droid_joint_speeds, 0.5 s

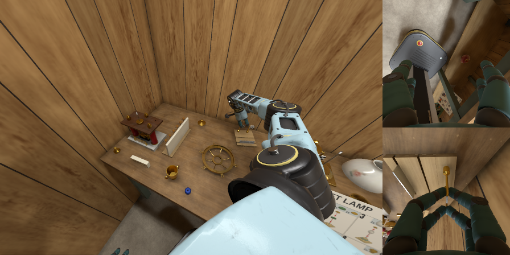R joints 45 74 -61 52 -116 83 -151, 326 -708 842, -34 -32 -88, 68 -74 0, 0, tips 19 -5 131, 19 8 131, -19 5 130, -19 -6 130. L joints -42 12 0 132 -150 81 -40, 240 171 748, 11 -37 -92, 67 -65 34, 112, tips 19 66 131, 19 -66 131, -19 -66 131, -19 66 131. Torso joints 710. Base. Head -42 45. Camera 112 -56 1413, 53 -47 -71, -67 -74 0

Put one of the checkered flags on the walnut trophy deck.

[0.10, 0.16, 0.06, 0.20, 0.00, 0.21, 0.00, 1.00, 0.000, 0.000, 0.000, 0.000, 0.000, 0.000, 0.000, 0.000, 0.000, 0.000, 0.000, 0.000, 0.00, 0.00, 0.00, 0.00, 0.00, 0.00, 0.00, 0.00, 0.000, 0.000, 0.000, 0.000, 0.000, 0.000, 0.000, 0.000, 0.000, 0.000, 0.000, 0.000, 0.000, 0.000, 0.000, 0.000, 0.00, 0.00]
